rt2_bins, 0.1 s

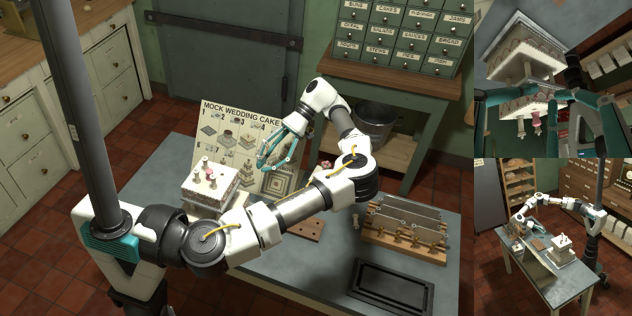R 472 -202 239, -63 43 -65, -77 -31 55, 19, tips 0 -31 199, 8 4 200, -8 4 200. Base. Camera -327 -438 1098, 66 27 -70, 35 -94 -3

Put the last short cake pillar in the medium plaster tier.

0 131 115 121 109 130 119 227 128 128 128 128 128 128 128 128 128 128 128 128
